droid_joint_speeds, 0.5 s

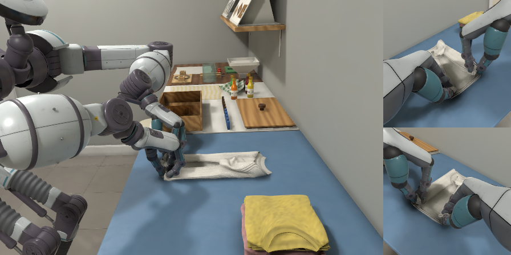R joints 130 64 -103 126 64 -44 54, 661 -138 25, -4 24 -97, 92 40 6, 0, tips 21 48 155, 30 68 156, 6 68 154. L joints 121 41 -93 130 43 -72 95, 644 -34 25, 3 -25 -97, -99 11 -6, 0, tips 21 -48 153, 30 -64 155, 6 -65 153. Torso joints 280. Base. Camera 911 -921 479, -19 91 -37, 98 19 -5

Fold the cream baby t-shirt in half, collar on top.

[0.10, -0.05, 0.05, -0.09, 0.28, -0.10, -0.14, 1.00, 0.000, 0.000, 0.000, 0.000, 0.000, 0.000, 0.000, 0.000, 0.000, 0.11, 0.01, 0.05, -0.08, 0.26, 0.04, -0.10, 1.00, 0.000, 0.000, 0.000, 0.000, 0.000, 0.000, 0.000, 0.000, 0.000, 0.000, 0.000, 0.000, 0.000]
